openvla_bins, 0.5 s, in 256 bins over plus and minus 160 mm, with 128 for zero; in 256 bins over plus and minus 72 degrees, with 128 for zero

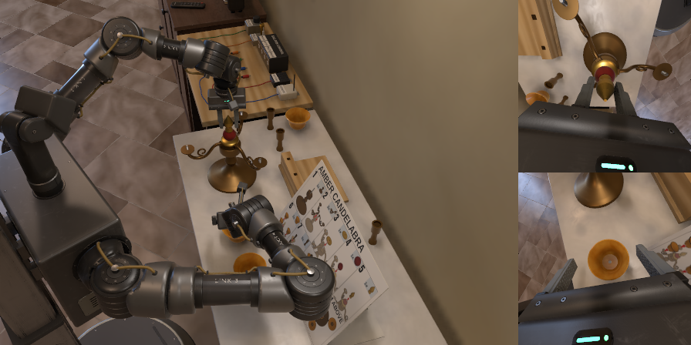R -67 132 1412, -9 7 99, 99 -10 9, 108. L -95 -153 1512, 1 70 71, -100 5 -3, 35. Base. Camera 1215, -1 -69 -72

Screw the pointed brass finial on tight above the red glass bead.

128 128 128 128 128 128 250 128 128 128 127 57 56 82 128 128 128
